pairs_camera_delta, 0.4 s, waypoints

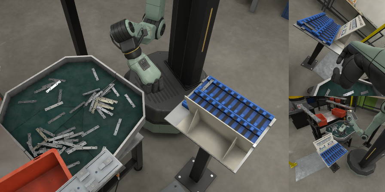R 24 -34 1107, 2 59 81, 68 59 -44, 5, tips 22 39 129, 24 74 131, 7 52 90, -13 48 80. Base. Camera 1010, -1 -58 -81

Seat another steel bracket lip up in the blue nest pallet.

position x=-150 y=+23 z=-8 rotation rx=+0.3 ry=+0.8 rz=+1.5 grip=+1 thumb thumb_x=+0 thumb_y=+0 thumb_z=+0 index index_x=+0 index_y=-1 index_z=+0 middle middle_x=+0 middle_y=+0 middle_z=+0 ring ring_x=+0 ring_y=+0 ring_z=+0 | base forward=+0 left=+0 turn_left=+0.0
